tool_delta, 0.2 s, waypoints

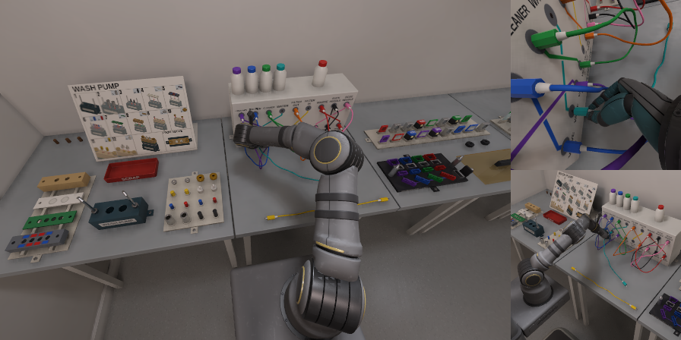R 8 599 649, -29 59 76, 87 49 -4, 0, tips 10 32 104, 14 46 106, 6 37 57. Base. Head -10 51. Camera 674, 0 78 63, 100 0 0

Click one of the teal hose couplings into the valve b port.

R504496506500500500500t503507498i501491497m500500499 B500500500
